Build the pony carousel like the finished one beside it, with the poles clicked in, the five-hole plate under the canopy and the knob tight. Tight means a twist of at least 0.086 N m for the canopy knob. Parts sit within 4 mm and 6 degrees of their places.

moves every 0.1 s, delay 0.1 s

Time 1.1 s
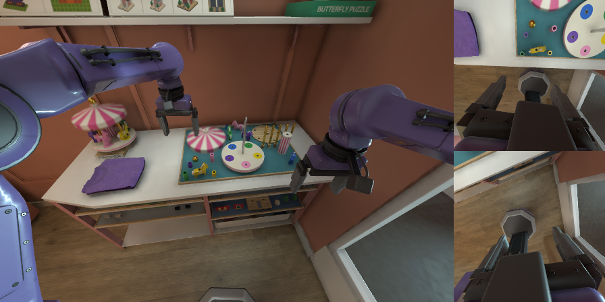C542 R556587306500600500600500499094e621544256 L459580358500600500600500499094e437520277

hold
L500501499
L499506495499499500500
L497514488499498500500e490497495
L497523480498496501500e482496492
L498530471498496501500e476495489
L502534463e474494487
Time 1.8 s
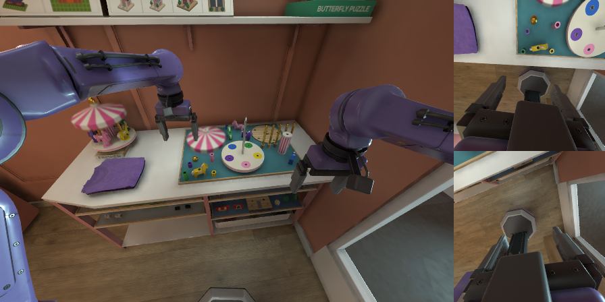C542 R556587307500600500600500499094e621544256 L459585355500600499600500501094e434518276

L506535458e472494485
L509532456501502500500e472496485
L510527458501503499500e475498486
L510520464502504499500e479499488
L508513474501503499500e486500492
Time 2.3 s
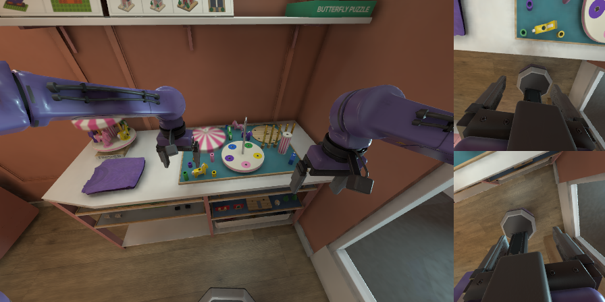C542 R556587307500600500600500499094e621544256 L461600336499600499600501502094e422516269

L505507486
R500500500 L502503495
hold
hold
hold
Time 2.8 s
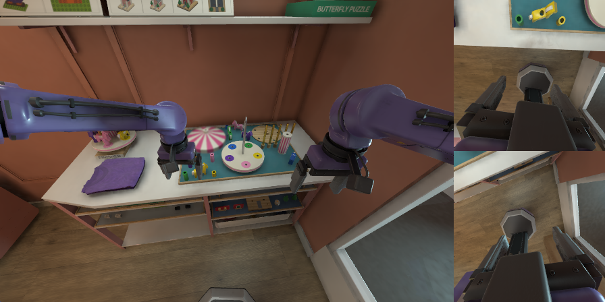C542 R556587306500600500600500499094e621544256 L464603329500600500600500499094e418516267

R500497500 L499497500
R500491500e500491500 L500491500e499491500
R500483500e500482500 L500482500e499482500
R500477499e500476500 L500477499e499475500
R500478499e500477500 L500478499e500476500
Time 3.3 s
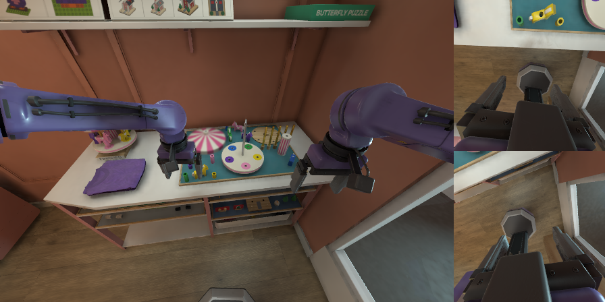C542 R556586307500600500600500499094e621545256 L464603329500600500600500499094e418517267

R500483500e500483500 L500484500e500483500
hold
hold
hold
hold
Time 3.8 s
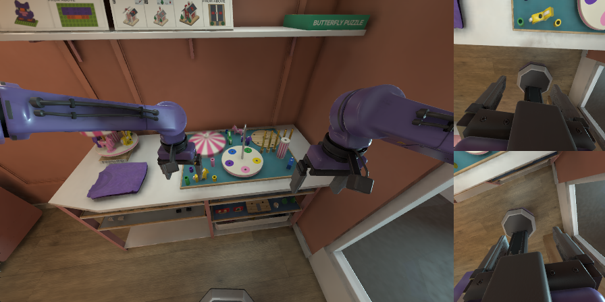C542 R556587307500600500600500499094e621544256 L464604329500600500600500499094e418516267

hold
R500500499 B502500501
B511500506
B525500513
B540501520
B551501526
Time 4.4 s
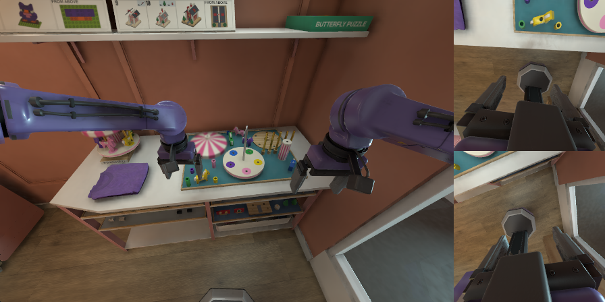C542 R556586307500600501600500499094e621544258 L464603330500600500600500499094e418516269

R498502506 L498502505 B559502529
B562502531
L499499499 B561502530
B556501527
B547501523
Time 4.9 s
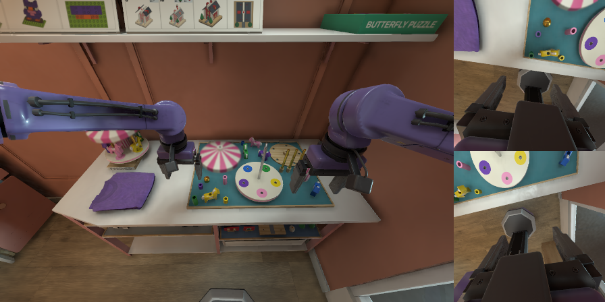C542 R555587306500600500600500499094e621544256 L463603329500600499600500499094e418516266

R501499498 B535501518
B520500510
B508500499
B506500486
B513500471
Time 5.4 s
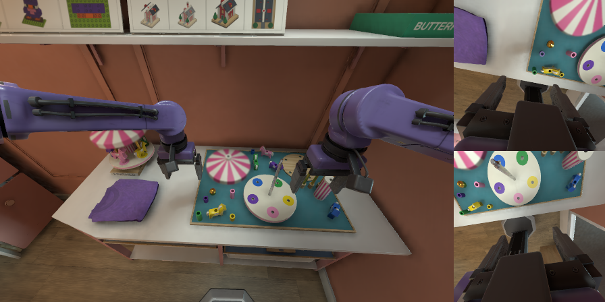C543 R556587306500600499600500499094e622543255 L464604329500600499600500499094e418516266

R502501501 L502501502 B521499455
L502503506 B528499442
R502502504 L502502505500501500500 B532498433
L502499500 B534498428
B534498426
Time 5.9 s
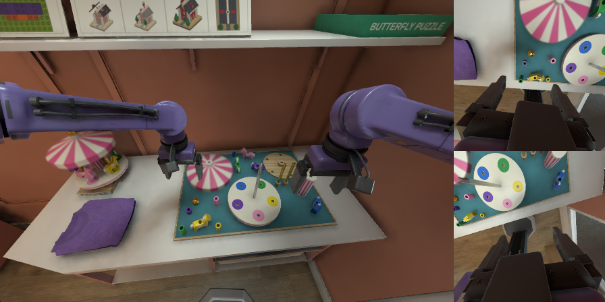C542 R556587306500600500600500499094e622544255 L464604329500600500600500499094e419516266

L501499498 B533498431
B530498438
B524499449
B517499464
B509500481
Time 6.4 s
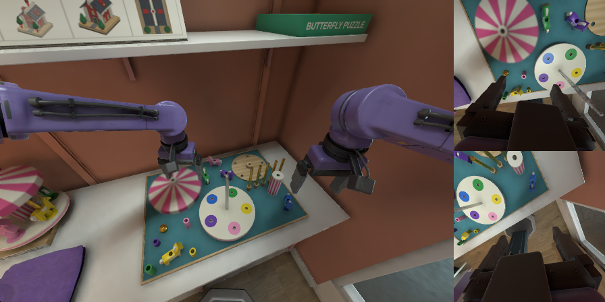C543 R556587306500600500600500499094e621544255 L464604329500600500600500498094e418516266

L498498496
R498499498 L497499497500499500500
R498499500
R499500501
hold
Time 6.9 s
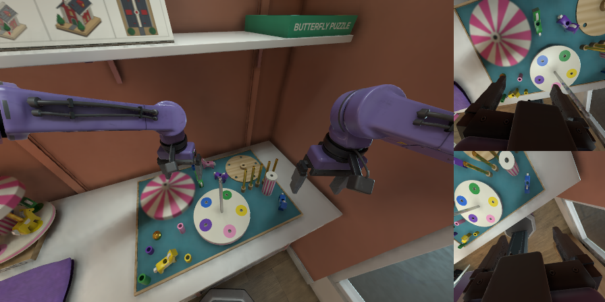C542 R556586307500600500600500499094e622544256 L464603329500600500600500499094e418516267

hold
hold
hold
hold
hold
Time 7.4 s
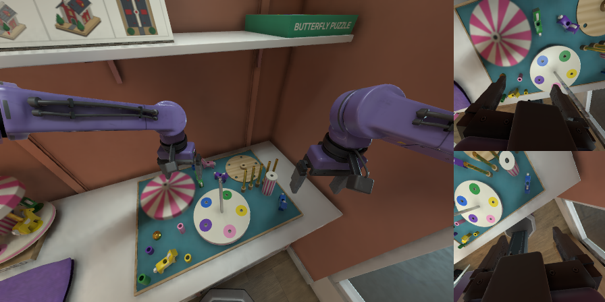C542 R556586307500600500600500499094e621544256 L464603329500600500600500499094e418516267

L500503498500503500500
L498509494500509500500
L495522487500521500500
L492535479500533500460
L490546472500543500460e470519510
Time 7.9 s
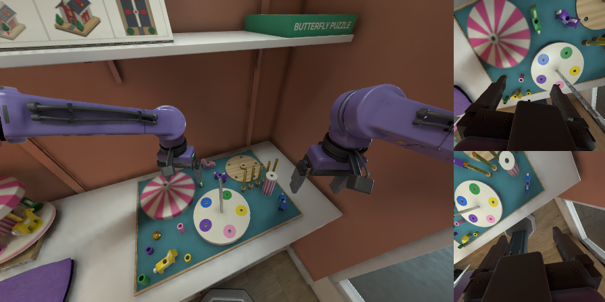C542 R556586306500600500600500499094e621544256 L463607327500600500599500488094e416517267

L489552469500549500463e467524512
L489554467500552500500e468527514
L489554468500552500500e473528515
L490551471500546500500e479527515
L492545476500538500500
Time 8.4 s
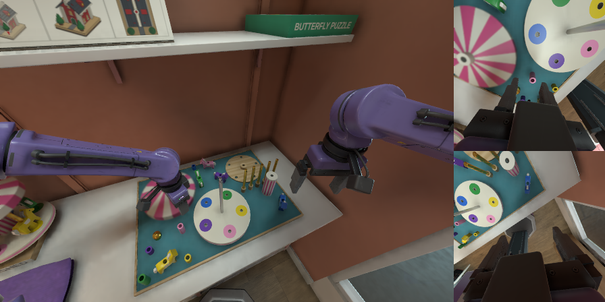C542 R556586306500600500600500499094e622544256 L458630314500600500563500423045e402528272

L495532484500525500500
L497518492500513500500
L499508497
hold
hold
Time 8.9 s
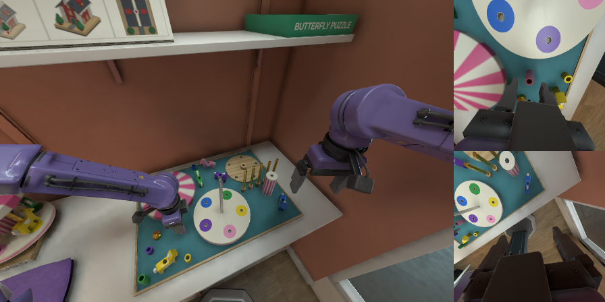C542 R556586306500600500600500499094e621544256 L456644307500600500530500405045e399535277

L500499500500500500500
hold
L500500500
L499506500
L499513500
L499520500
L499521500e506509513
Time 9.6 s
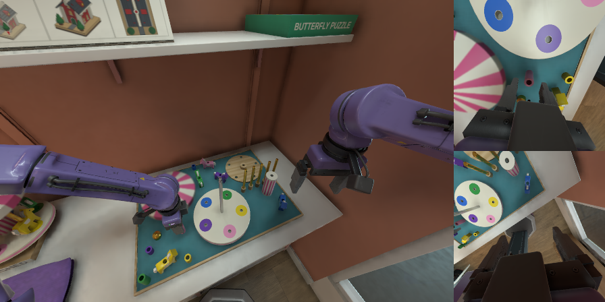C542 R556586307500600500600500499094e621544256 L456646307500600500530500405045e399535278

L500517500e504509511
L500511500
hold
hold
L500500500
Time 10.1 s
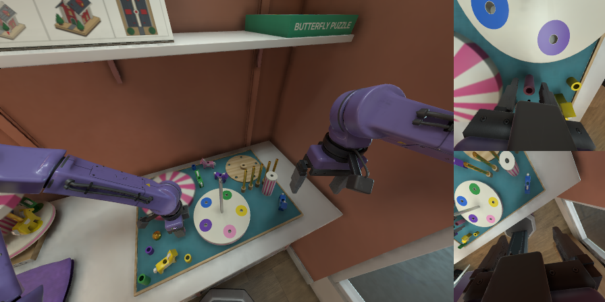C542 R556586306500600500600500499094e621544256 L456653307500600500530500405045e401538283

L500500500500500500467
hold
hold
hold
hold
L500496500500500500492
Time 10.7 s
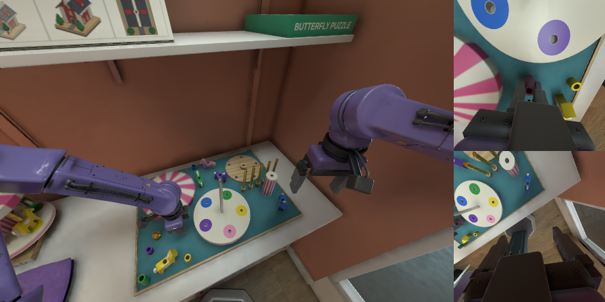C542 R556586306500600500600500499094e621544256 L456653307500600500530500405020e401538283

L501490499
L505478499500499500500
L512468499500497500500
L526465498500493500500e514481493
L540469497500490500500e528481501
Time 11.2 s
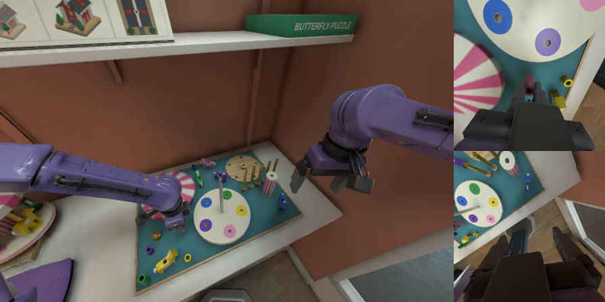C542 R556586306500600500600500499094e622544256 L458644307500600500532500405020e401535279

L552481496500487500500e543484512
L559491496499485500500e553488516
L561498495499484500500e558492517
L561500495500484499500e558496514
L558502495500485499500e554499510
